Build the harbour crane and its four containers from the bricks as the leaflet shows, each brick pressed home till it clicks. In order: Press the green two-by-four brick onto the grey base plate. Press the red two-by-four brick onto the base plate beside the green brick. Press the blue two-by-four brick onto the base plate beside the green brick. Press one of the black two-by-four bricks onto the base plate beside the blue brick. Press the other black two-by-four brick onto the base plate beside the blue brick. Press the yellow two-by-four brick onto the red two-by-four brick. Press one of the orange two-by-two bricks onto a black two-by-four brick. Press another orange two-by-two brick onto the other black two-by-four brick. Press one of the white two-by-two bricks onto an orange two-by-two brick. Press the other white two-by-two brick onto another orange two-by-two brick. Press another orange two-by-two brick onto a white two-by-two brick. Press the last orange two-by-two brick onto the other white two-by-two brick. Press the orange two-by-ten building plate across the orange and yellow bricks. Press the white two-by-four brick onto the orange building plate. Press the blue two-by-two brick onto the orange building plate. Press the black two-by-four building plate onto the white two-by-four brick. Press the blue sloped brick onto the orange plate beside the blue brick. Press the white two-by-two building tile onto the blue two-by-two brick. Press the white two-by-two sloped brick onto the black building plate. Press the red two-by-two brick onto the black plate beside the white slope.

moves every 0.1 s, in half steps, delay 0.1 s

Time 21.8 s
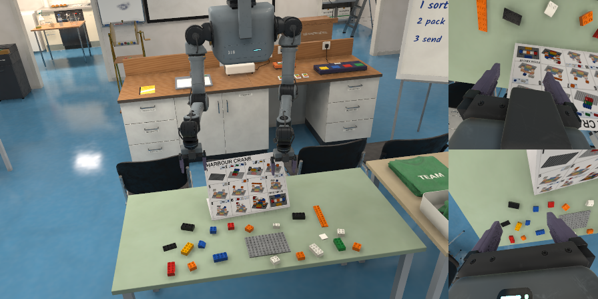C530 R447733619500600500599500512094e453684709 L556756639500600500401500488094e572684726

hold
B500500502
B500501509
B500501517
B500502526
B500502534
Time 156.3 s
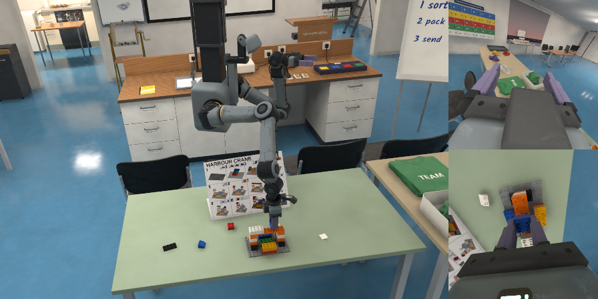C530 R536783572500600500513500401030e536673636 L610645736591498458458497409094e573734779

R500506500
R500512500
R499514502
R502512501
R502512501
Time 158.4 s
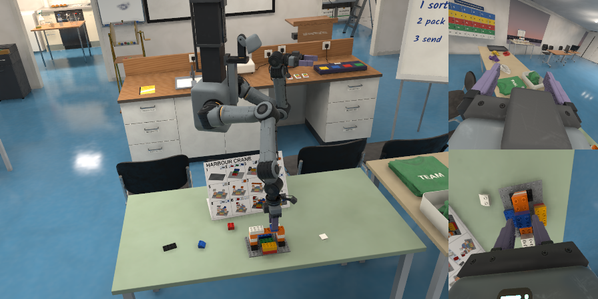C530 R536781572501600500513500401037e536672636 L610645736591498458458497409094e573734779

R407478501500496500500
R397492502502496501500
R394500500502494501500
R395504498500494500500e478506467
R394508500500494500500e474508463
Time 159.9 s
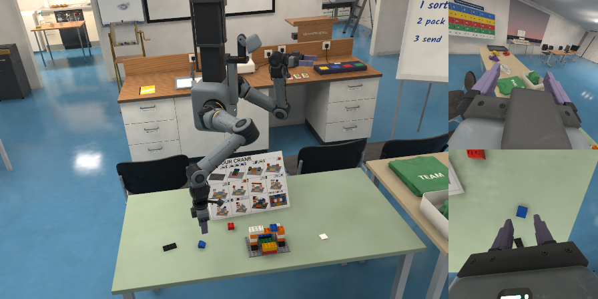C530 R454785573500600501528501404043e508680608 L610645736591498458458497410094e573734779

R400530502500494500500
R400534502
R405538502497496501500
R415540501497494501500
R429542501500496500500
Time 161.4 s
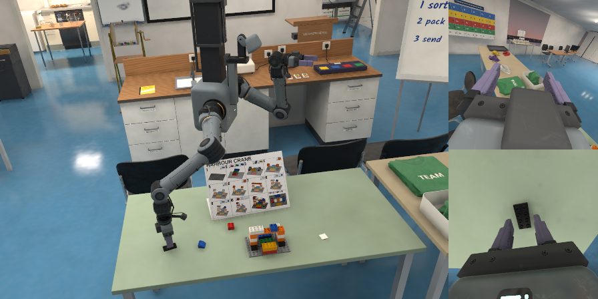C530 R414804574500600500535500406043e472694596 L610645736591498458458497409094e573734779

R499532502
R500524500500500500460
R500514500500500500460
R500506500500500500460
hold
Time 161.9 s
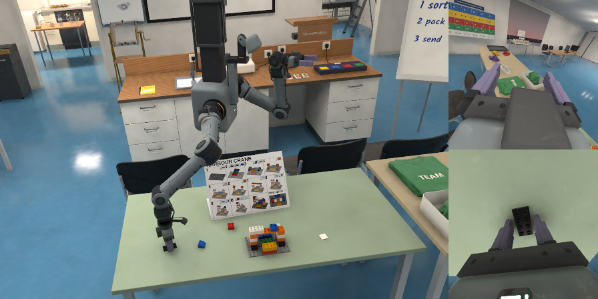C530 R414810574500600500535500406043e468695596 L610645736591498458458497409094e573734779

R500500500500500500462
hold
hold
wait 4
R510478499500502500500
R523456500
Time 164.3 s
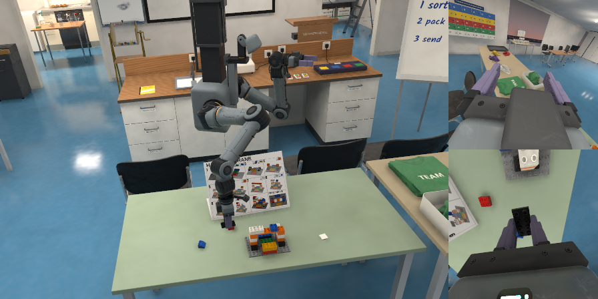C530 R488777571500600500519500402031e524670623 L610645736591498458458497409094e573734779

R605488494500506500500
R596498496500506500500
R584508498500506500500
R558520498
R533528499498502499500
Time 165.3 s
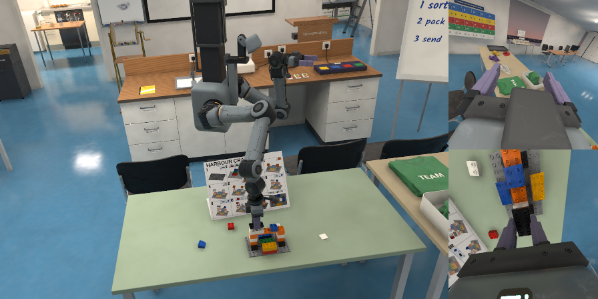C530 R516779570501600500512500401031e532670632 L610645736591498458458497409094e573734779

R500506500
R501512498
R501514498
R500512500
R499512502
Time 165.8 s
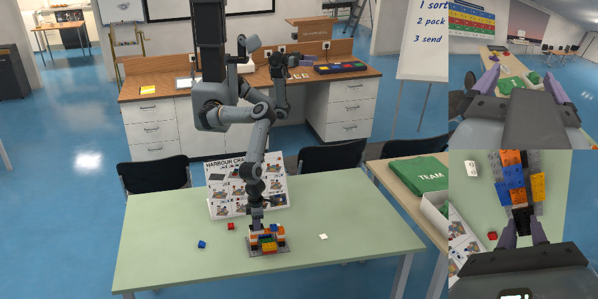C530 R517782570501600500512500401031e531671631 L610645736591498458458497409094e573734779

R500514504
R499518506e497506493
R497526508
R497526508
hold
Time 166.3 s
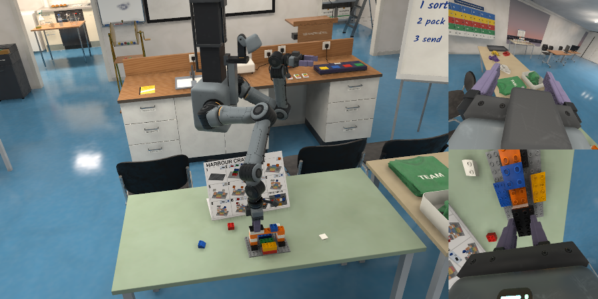C530 R517783570501600500513500401031e531672630 L610645736591498458458497409094e573734780

hold
R500510504502500501510
R499502502502500501507
R500500500
hold
R500500500
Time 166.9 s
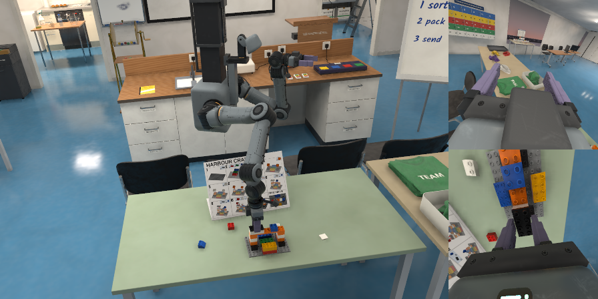C530 R517783570500600500513500401038e531672630 L610645736591498458458497409094e573734779

R500496500
R497476501
R487456502500502500506
R457460501500506500500
R422480504500510500500
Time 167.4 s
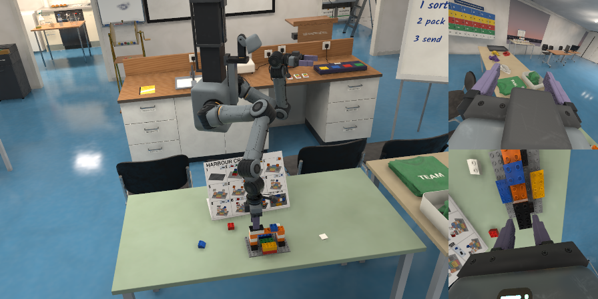C530 R514777570500600500511500401038e531669631 L610645736591498458458497409094e573734779

R401502507500514500500
R396516508500514500500e471506463
R397526507500514500500e467512458
R400532506500514500500e463522454
R400536506499514502500e458528453
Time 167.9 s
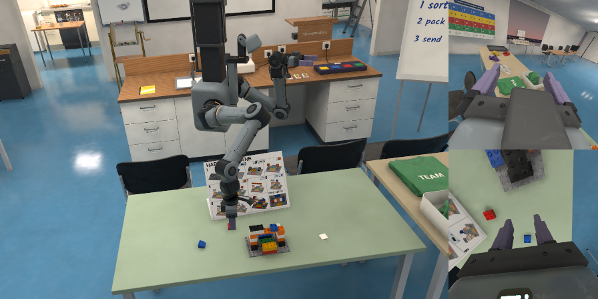C530 R487780572501600500498500400044e524669624 L610645736591498458458497410094e573734779

R400540506499512502500
R404546507500512500500
R410552505500512500500
R421556505500512500500
R436554505500510500500
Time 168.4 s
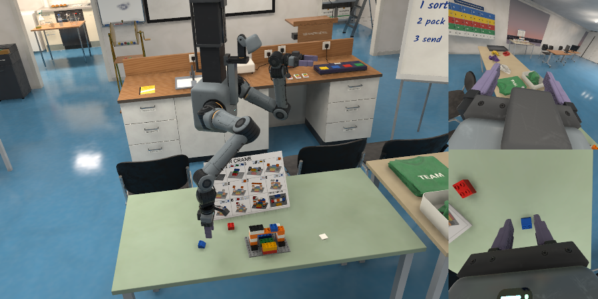C530 R461793574500600500486500401044e511678610 L610645736591498458458497410094e573734779

R458548502
R478540501500502500500
R493522500
R500506500
hold
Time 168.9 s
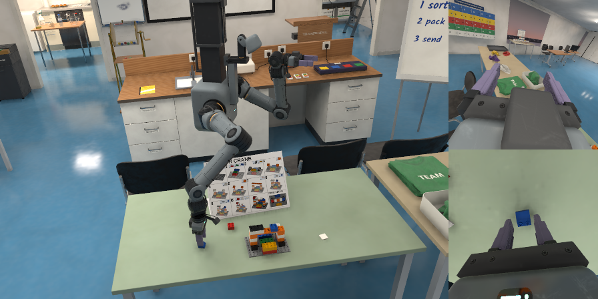C530 R453803574501600500483500402044e502686604 L610645736591498458458497409094e573734779

hold
R500516500
R500532500
R497532501
R500524500499500502460
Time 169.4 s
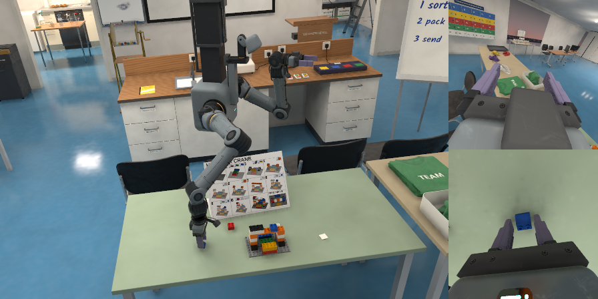C530 R453807574501600500483500402044e501689604 L610645736591498458458497409094e573734779

R500514500499500502460
R500506500500500500460
R500502500
R500500500500500500469
hold
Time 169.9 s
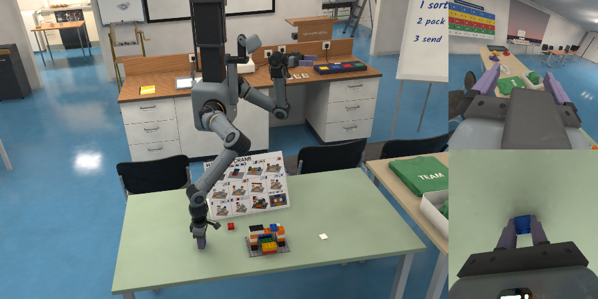C530 R453810574500600500483500402031e500691603 L610645736591498458458497409094e573734779

hold
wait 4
R504476500
R512452500e515464509
R529436499500498500500
R548430499500496500500
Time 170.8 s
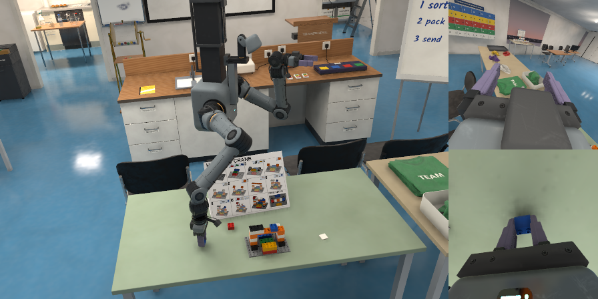C530 R454805574500600500483500402031e502687604 L610645736591498458458497409094e573734779

R568432500500494500500
R580438500503492499500
R587446500503492499500
R590452499500492500500
R593458499500490500500
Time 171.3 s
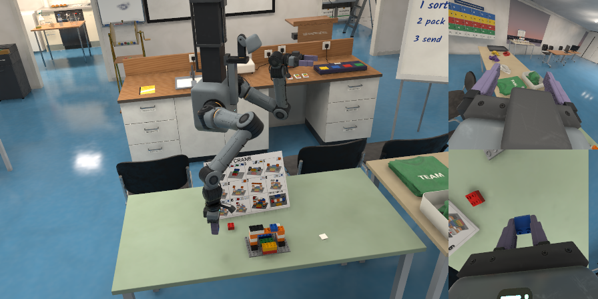C530 R473787574500600500489500401031e517674615 L610645736591498458458497409094e573734780

R596462501500490500500
R597466499500492500500e533466549
R600468498500492500500
R600474498500490500500
R599478500500490500500
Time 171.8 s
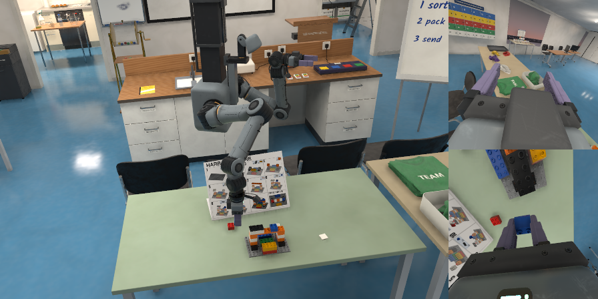C530 R499776574500600500497500400031e528665629 L610645736591498458458497409094e573734779

R602482499501490498500
R603486498501490498500
R602494499500490500500
R600504501500490500500e512506515
R592518500500492500500e508514503
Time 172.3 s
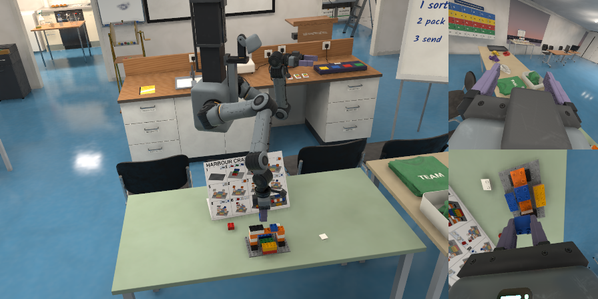C530 R528772573500600500507500400031e534664638 L610645736591498458458497409094e573734779

R574530499498494499500
R547536501498496499500
R523534500
R508522498
hold
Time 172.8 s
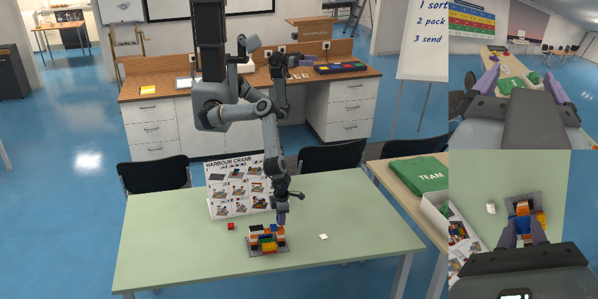C530 R545779574500600500512500401031e536670638 L610645736591498458458497409094e573734779

hold
hold
R501504503
R501510503
R500520500
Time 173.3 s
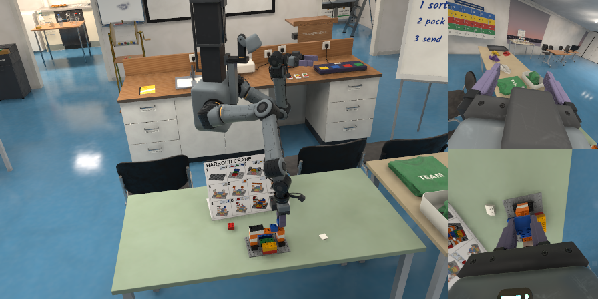C530 R545781574500600500512500401031e536671637 L610645736591498458458497409094e573734779

R498526499
R498522499
R500516500
R499512502
R496512502
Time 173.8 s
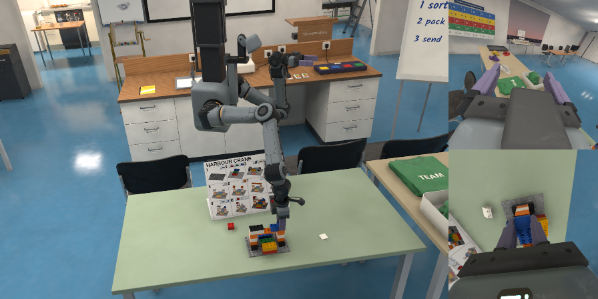C530 R545787574500600500512500401031e536675636 L610645736591498458458497409094e573734779

R498516503
R497518505502500501500
R497516505
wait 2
R498508503500500500510
R499502502500500500507
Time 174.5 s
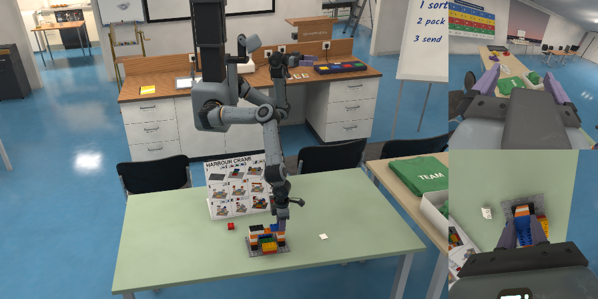C530 R545788574500600500512500401031e537676636 L610645736591498458458497409094e573734780

R500500500
hold
hold
R500496500
R500476500
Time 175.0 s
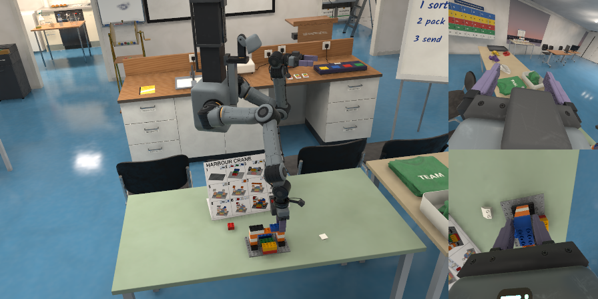C530 R545788574500600500512500401038e537676636 L610645736591498458458497409094e573734779

R506454501
R531452503500492500500
R560466506500484500506
R574506510500482500500
R574546510500482500500
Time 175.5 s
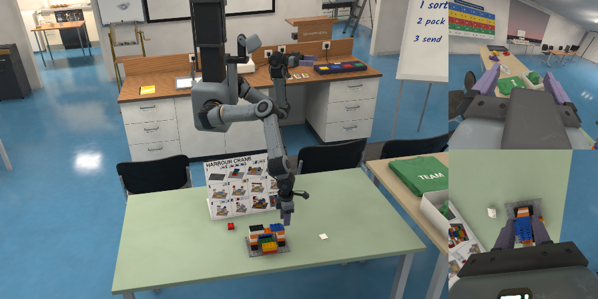C530 R552778574500600500518500402038e537671639 L610645736591498458458497409094e573734779

R554576508500486500500e511574490
R535588505500492500500e510590492
R517586503501496498500e506586490
R507572500e496572491
R501540498
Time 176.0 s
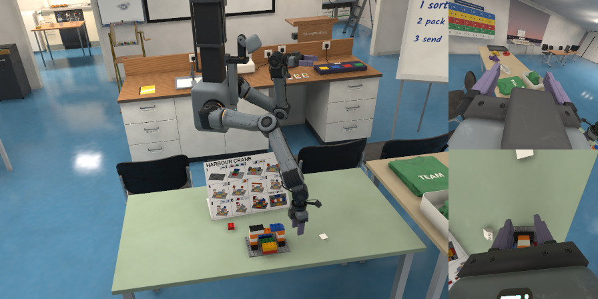C530 R565797576500600500529500404044e539691637 L610645736591498458458497409094e573734779

R500514500
hold
hold
B501501500
B509504500
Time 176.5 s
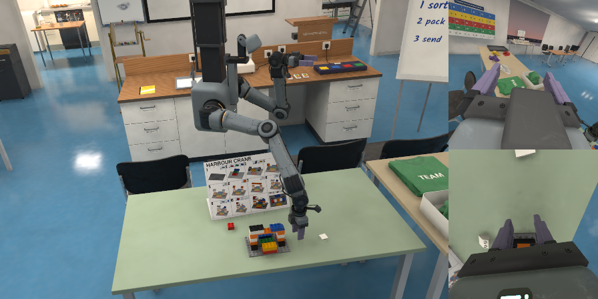C530 R565802576500600500529500404044e539696636 L610645736591498458458497409094e573734779

B522509500
B536514500
B545518500
B548519500
B544518500
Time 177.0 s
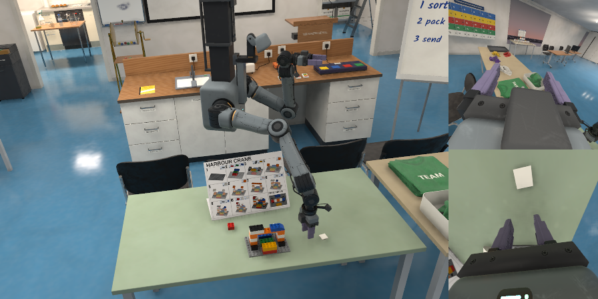C530 R580802578501600500529500404044e554696638 L625645738591498458458497409094e589734781

B534514500
B520509500
hold
hold
hold
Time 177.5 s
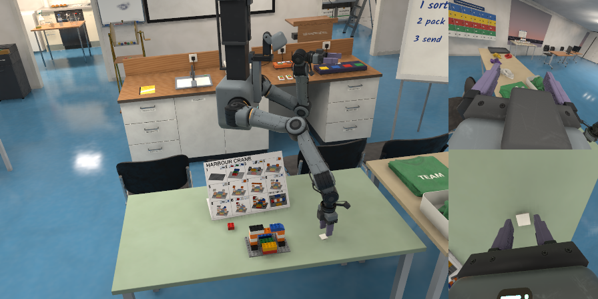C530 R598802580501600500529500404044e571696639 L643645740591498458458497410094e606734783

hold
R504498500500498500500
hold
hold
hold
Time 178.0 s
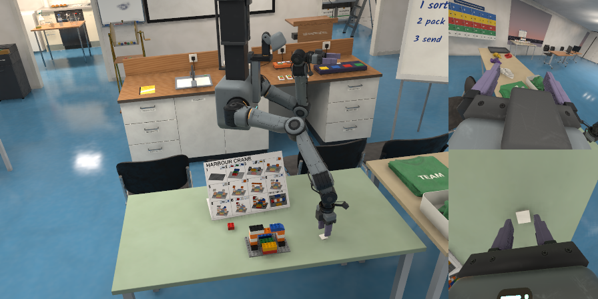C530 R597802580500600500530500405044e570696639 L642645740591498458458497409094e605734783

hold
R500520500
R498538499500502500500
R497536501e495536497
R500526500500500500460e494530501
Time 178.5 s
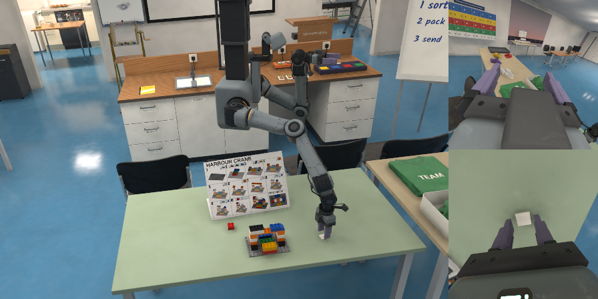C530 R596807579500600500529500404044e569699638 L642645740591498458458497409094e605734783

R502516501500500500460
R501506498500500500460
hold
hold
R499500502500500500469
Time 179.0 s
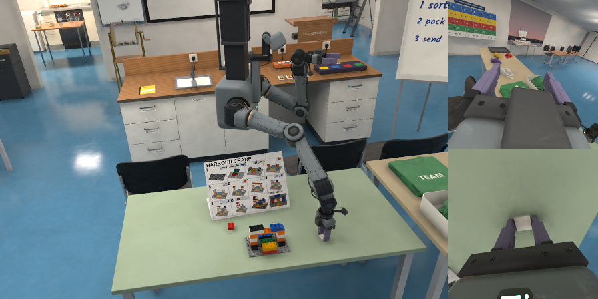C530 R596810579500600500529500404031e569703638 L642645740591498458458497409094e605734783

hold
hold
hold
R496476500
R488452497
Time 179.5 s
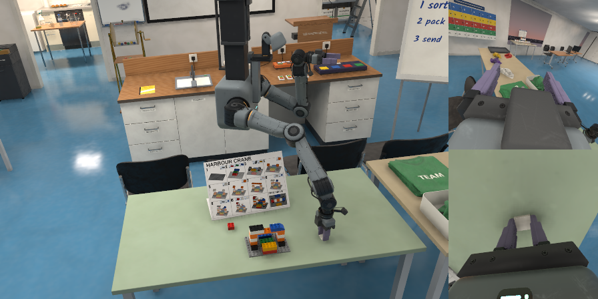C530 R596810580500600500529501404031e569703638 L642645740591498458458497409094e605734783

R471436494500502500500
R448432493500506500500
R431434493500506500500
R421438491502506501500
R415444490502506501500
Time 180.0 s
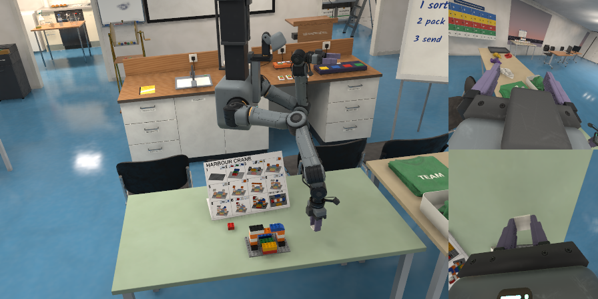C530 R583792578501600500526500403031e573691643 L642645740591498458458497409094e605734783

R410450489499508502500
R408454490499508502500
R408458490502508501500e486472482
R405464486502508501500e481474474
R402470487502508501500
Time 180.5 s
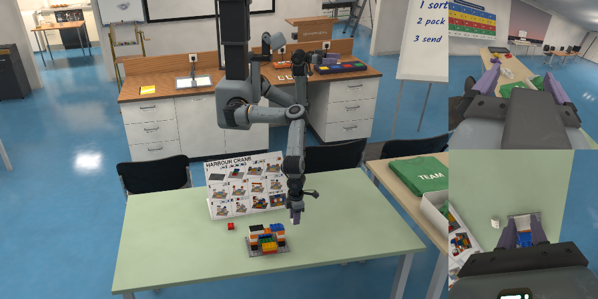C530 R558779575500600500518500402031e571682642 L642645740591498458458497410094e605734783

R409484488500508500500e477486469
R421498491500506500500e472480466
R445512494e477490472
R469522497499502502500e489506484
R487518499499502502500e497510493
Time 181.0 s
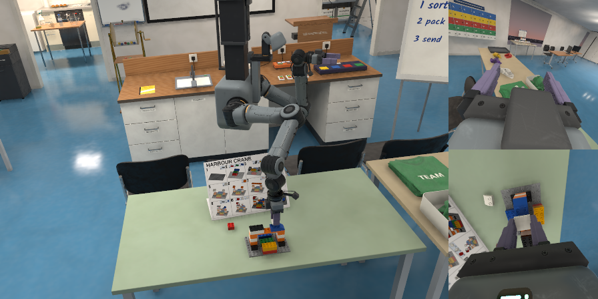C530 R537778572501600500513500401031e565677634 L642645740591498458458497410094e605734783

hold
hold
hold
R500508500
R502514501
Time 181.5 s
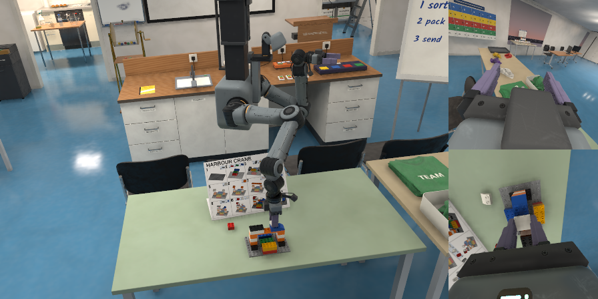C530 R536779572500600500513500401031e564678633 L642645740591498458458497409094e605734783

R502514501
R500512500
R499512502
R498512503
R497518505
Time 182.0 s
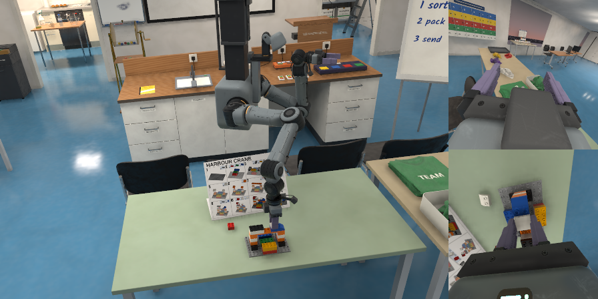C530 R537783572500600500513500401031e564680633 L642645740591498458458497409094e605734783

R497522508502500501500
R497518508
hold
hold
R498510503502500501510
R500502500502500501507
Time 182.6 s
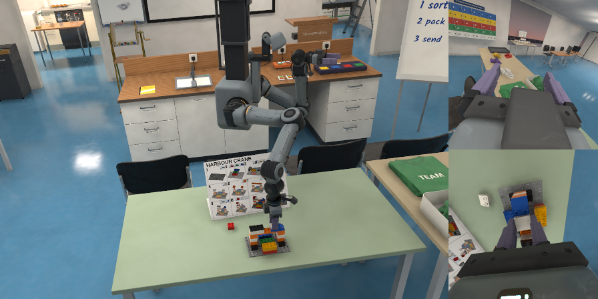C530 R537783572500600500513500401031e565681633 L642645739591498458458497409094e605734783

R500500500500500500500
hold
hold
R500498500
R501480503500494500500
